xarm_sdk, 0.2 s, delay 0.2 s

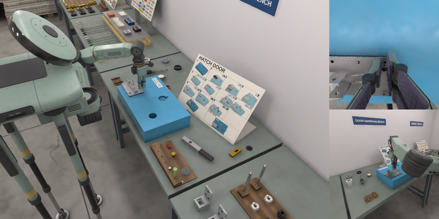R 579 182 138, 2 1 -100, 0 -100 -1, 8. Base. Camera 153 -980 1042, 33 67 -67, 89 -45 0
arm.set_servo_cartesian([578.8, 182.5, 137.5, -179.2, -1.1, 0.2])
arm.set_gripper_position(57)
base.move(0.0, 0.0, 0.0)

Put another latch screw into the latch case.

arm.set_servo_cartesian([579.2, 181.3, 134.3, -178.6, -0.9, 0.1])
arm.set_gripper_position(39)
base.move(0.2, -0.1, 0.0)
